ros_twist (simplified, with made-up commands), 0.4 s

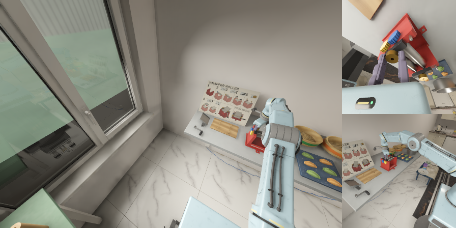R 772 -44 145, 0 0 -100, 85 -52 0, 27. Base. Camera 12 226 749, 64 37 -67, 50 -87 0

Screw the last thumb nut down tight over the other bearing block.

twist: {linear: {x: -0.021, y: -0.013, z: 0.000}, angular: {x: 0.00, y: 0.00, z: -1.95}}
gripper: {position: 0.022}
cmd_vel: {linear: {x: 0.000, y: 0.000}, angular: {z: 0.000}}
